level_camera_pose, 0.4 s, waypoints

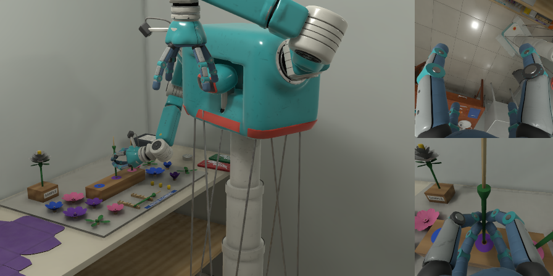R -360 663 1913, -88 31 35, 47 66 59, 10, tips 0 -11 123, 12 0 122, 0 12 123, -12 0 123. L -44 197 1083, 0 100 0, -57 0 82, 126, tips 0 73 123, 73 0 123, 0 -73 123, -73 0 123. Base. Camera 1590, 0 29 96, 100 0 0
R410666728412531535547566559010t500500500i500500500m500500500r500500500 L489549521500600500443500582126t500500500i500500500m500500500r500500500 B500500500

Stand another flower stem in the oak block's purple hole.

R410667729412531535547566559006t500501499i499500500m500498499r502500499
